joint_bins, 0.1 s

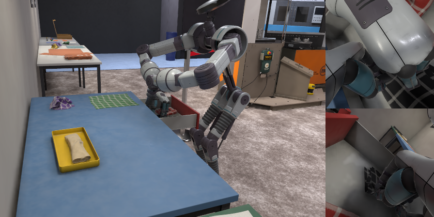R joints 96 37 -110 118 36 -19 16, 492 113 757, 16 27 -95, 0 96 27, 0, tips 19 49 152, 27 67 154, 5 67 154. L joints 96 43 -98 114 64 -66 -19, 576 113 758, 14 46 -88, 0 89 46, 0, tips 23 -49 152, 29 -69 154, 6 -67 153. Torso joints 451. Base. Camera 1183 1773 1433, -36 -87 -33, -93 37 4

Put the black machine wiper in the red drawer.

127 129 129 128 127 130 128 50 128 122 129 129 132 129 128 131 128 128 128 128 128 128 128 128 51 128 133 128 128 125 128 128 125 128 128 128 128 128
